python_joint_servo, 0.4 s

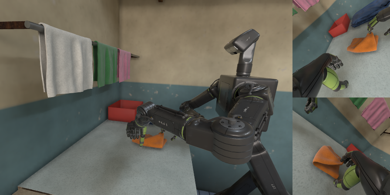R joints 49 18 -100 122 -18 -115 98, 384 -27 56, 46 -9 -89, 87 -14 46, 63, tips 15 11 124, 20 87 125, 4 90 125, -13 82 122, -28 84 109. L joints 67 62 -71 100 94 -50 -21, 506 227 132, 5 -7 -100, -61 79 -9, 49, tips 14 -15 125, 21 -79 125, 4 -79 125, -13 -80 121, -28 -82 109. Torso joints 464. Base. Camera 325 858 487, 23 -95 -21, -97 -24 4
right.servo_j([0.854, 0.308, -1.740, 2.133, -0.320, -2.013, 1.711])
right.gripper.move(0.063)
right.move_thumb(0.015, 0.011, 0.124)
right.move_index(0.020, 0.087, 0.125)
right.move_middle(0.004, 0.090, 0.125)
right.move_ring(-0.013, 0.082, 0.122)
right.move_little(-0.028, 0.084, 0.109)
left.servo_j([1.168, 1.078, -1.244, 1.742, 1.632, -0.876, -0.374])
left.gripper.move(0.049)
left.move_thumb(0.014, -0.015, 0.125)
left.move_index(0.021, -0.079, 0.125)
left.move_middle(0.004, -0.079, 0.125)
left.move_ring(-0.013, -0.080, 0.121)
left.move_little(-0.028, -0.082, 0.109)
torso.move(0.464)
base.move(0.000, 0.000, 0.000)

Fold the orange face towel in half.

right.servo_j([0.807, 0.224, -1.686, 2.050, -0.354, -2.000, 1.655])
right.gripper.move(0.057)
right.move_index(0.020, 0.082, 0.125)
right.move_middle(0.005, 0.085, 0.125)
right.move_ring(-0.013, 0.083, 0.122)
left.servo_j([1.168, 1.077, -1.244, 1.744, 1.630, -0.876, -0.371])
left.move_thumb(0.015, -0.015, 0.125)
left.move_middle(0.004, -0.080, 0.125)
left.move_little(-0.027, -0.081, 0.109)
